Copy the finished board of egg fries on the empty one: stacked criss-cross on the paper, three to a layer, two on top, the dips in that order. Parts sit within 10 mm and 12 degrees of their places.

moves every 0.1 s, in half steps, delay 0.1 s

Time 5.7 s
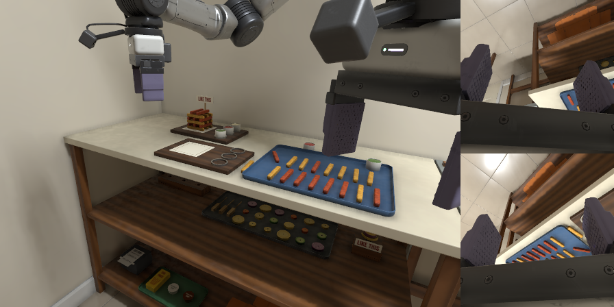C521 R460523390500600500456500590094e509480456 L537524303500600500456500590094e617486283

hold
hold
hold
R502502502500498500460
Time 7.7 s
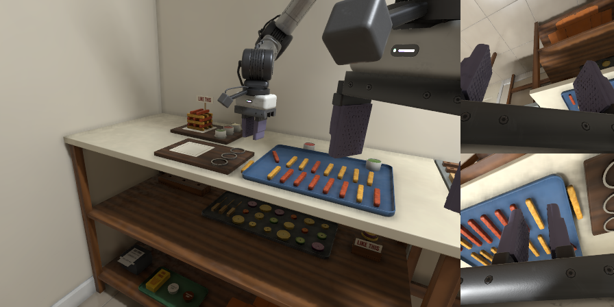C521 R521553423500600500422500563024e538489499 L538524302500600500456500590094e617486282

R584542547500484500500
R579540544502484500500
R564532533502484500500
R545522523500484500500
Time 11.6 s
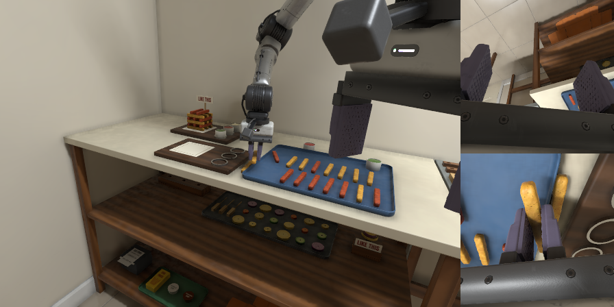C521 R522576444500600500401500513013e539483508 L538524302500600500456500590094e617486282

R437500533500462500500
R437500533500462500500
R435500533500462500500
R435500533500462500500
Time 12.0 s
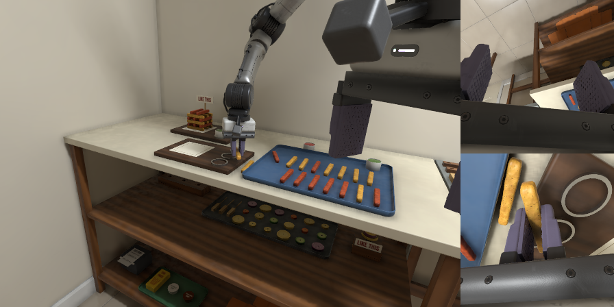C521 R508576451500600500401500484013e533477509 L538524302500600500456500590094e617486282

R435500533500462500500
R435500533500462500500
R435498533500462500500
R435498533500460500500
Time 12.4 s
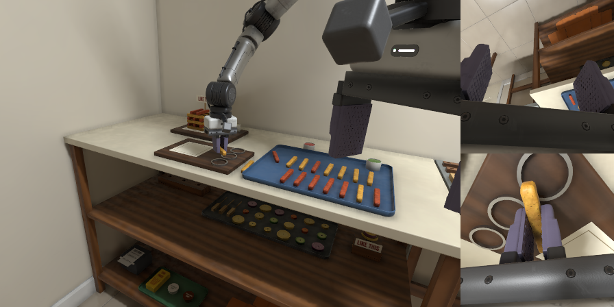C521 R494576458500600500409500458013e527473508 L538524302500600500456500590094e617486282

R437500533500460500500
R437500533500462500500
R437500533500462500500
R435500533500462502500
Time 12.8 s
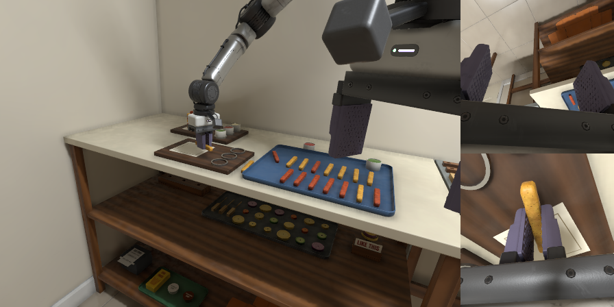C521 R480576465501600500425500434013e523472505 L538524302500600500456500590094e617486282

R437500531500462502500
R445498528500460500500
R454498521500462500500
R473500513502476502500
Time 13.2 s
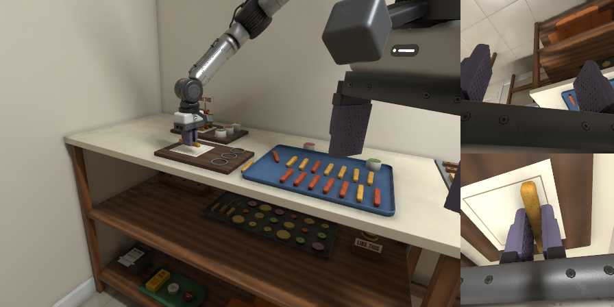C521 R468576472500600499447500415013e520472500 L538524302500600500456500590094e617486282

hold
hold
hold
R504520502
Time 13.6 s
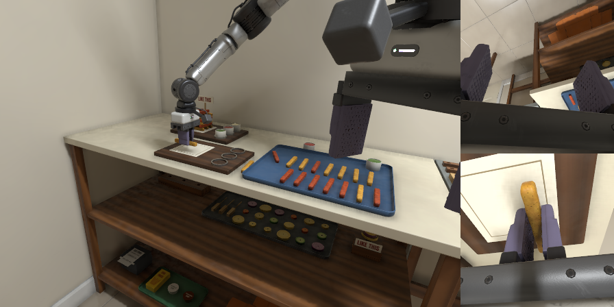C521 R466576472500600500453500412013e519473498 L538524302500600500456500590094e617486282

R506538501
R508536497
R502520498500500500511
R498508502
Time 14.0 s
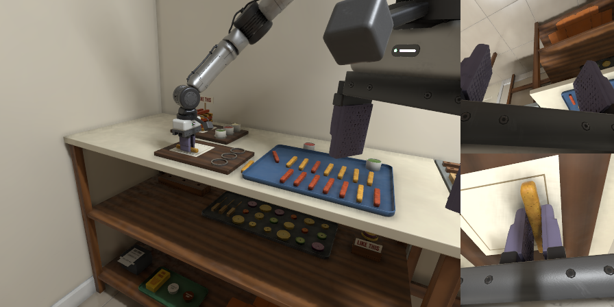C521 R467582472500600500453500412013e519476494 L538524302500600500456500590094e617486282

hold
hold
hold
hold
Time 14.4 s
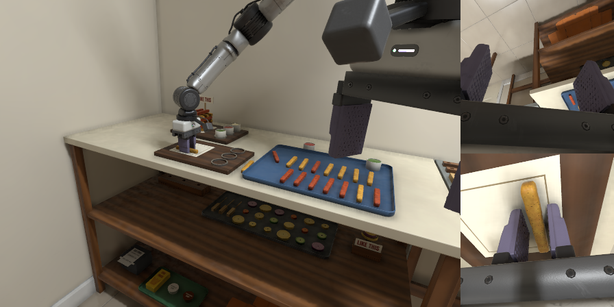C521 R466582473500600500453500412024e519477493 L538524302500600500456500590094e617486282

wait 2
R500482500
R504466500500502500500e493470529
R516462500500516500500
R530468497500530500500
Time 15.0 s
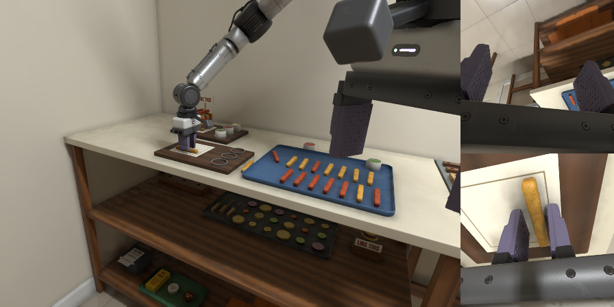C521 R467579473500600500452500412024e519474496 L538524302500600500456500590094e617486282

R546480493500536498500
R549490493498538498497
R551498492498540500500
R552502494500540500500
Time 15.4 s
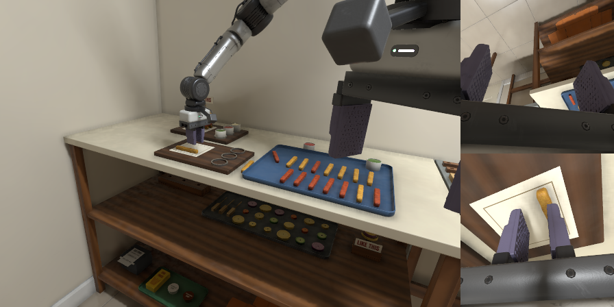C521 R475574472500600500432500426024e521469505 L538524302500600500456500590094e617485282

R552504494500538500500
R551504492500538500497
R551504492500538500500
R553504492500538500497
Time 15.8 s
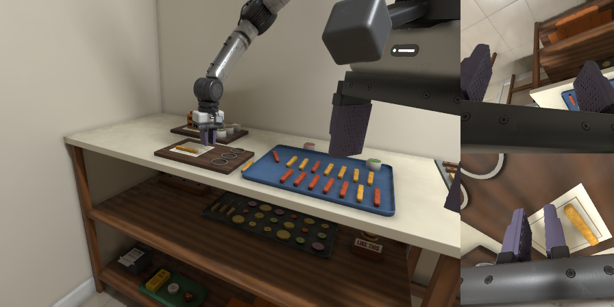C521 R486575470500600500414500449018e525468510 L538524302500600500456500590094e617485282

R554504494500538498500
R552502494500540498497
R550502495500540500500
R551504492500538500497
